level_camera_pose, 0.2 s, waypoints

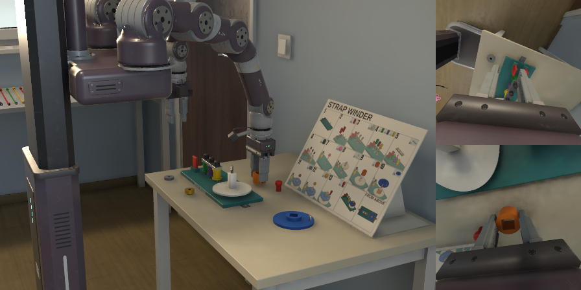R 128 608 1735, -1 100 0, -43 0 90, 40. L -135 457 1867, 0 100 0, 81 0 58, 37. Base. Camera 629, 0 28 96, 100 0 0
R532652684499600500457500590040 L466614717500600500581500558037 B500500500

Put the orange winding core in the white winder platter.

R531643682499600500457500590031 L466614717499600500581501558037
